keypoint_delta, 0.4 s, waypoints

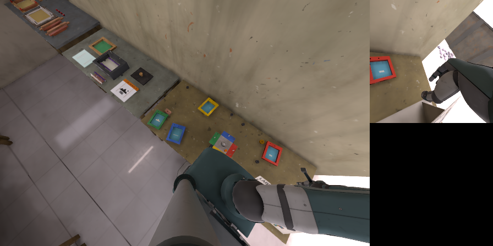R 659 760 -66, 0 100 0, 100 0 0, 19, tips 15 23 124, 15 71 125, 6 43 74. Base. Camera 1892, 0 93 36, 100 0 0

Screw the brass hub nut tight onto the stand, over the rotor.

R500500500499500500499499500t500500500i500499500m500500500 B513501547
